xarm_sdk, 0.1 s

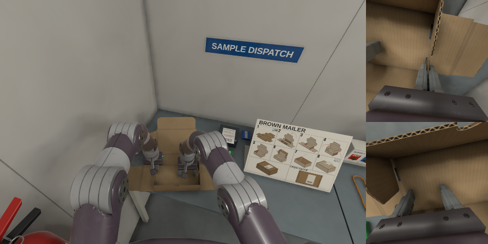R 513 4 15, 0 0 -100, -6 100 0, 65. L 530 172 43, 13 -1 -99, -3 100 -1, 7. Base. Camera 20 4 873, 72 3 -69, 4 -100 0
right.set_servo_cartesian([512.6, 3.7, 14.7, -180.0, -0.3, -176.5])
right.set_gripper_position(592)
left.set_servo_cartesian([529.8, 171.7, 42.7, -179.2, 7.2, -178.2])
left.set_gripper_position(67)
base.move(0.0, 0.0, 0.0)

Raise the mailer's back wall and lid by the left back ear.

right.set_servo_cartesian([512.3, 1.6, 0.3, -179.6, -0.5, -177.6])
right.set_gripper_position(599)
left.set_servo_cartesian([513.4, 171.8, 27.9, -179.3, 7.0, -178.1])
left.set_gripper_position(48)
base.move(-0.1, -0.2, 0.0)
